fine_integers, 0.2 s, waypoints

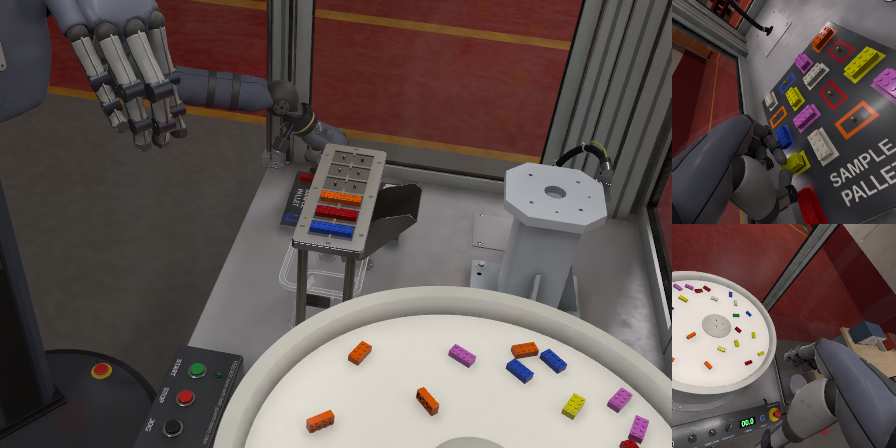R 610 -11 1380, 0 0 -100, 100 0 0, 96, tips 15 -12 123, 21 106 124, 4 106 125, -13 107 122, -28 104 102. L 153 676 746, -15 17 -97, -77 -64 0, 0, tips 18 -35 107, 19 -56 108, 6 -44 74, -10 -40 66, -22 -39 60. Base. Camera 1146 -297 1721, -55 56 -62, 68 73 6
61045,-1106,137972,-22208,-22216,1,9600,1495,-1203,12307,2111,10564,12425,395,10632,12533,-1254,10667,12163,-2815,10435,10223,15332,67609,74574,-27444,12842,3231,0,1771,-3501,10681,1886,-5595,10768,627,-4359,7422,-976,-4017,6604,-2171,-3886,5995,0,0,0

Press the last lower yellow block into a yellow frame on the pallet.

61029,-1058,138026,-22204,-22217,4,9600,1492,-1200,12307,2113,10562,12425,393,10631,12533,-1256,10666,12164,-2816,10434,10224,15404,67598,73513,-27422,12827,3103,83,1954,-5054,9716,2204,-4136,9896,634,-4357,6933,-973,-4022,6130,-2052,-3885,5679,0,12,-1
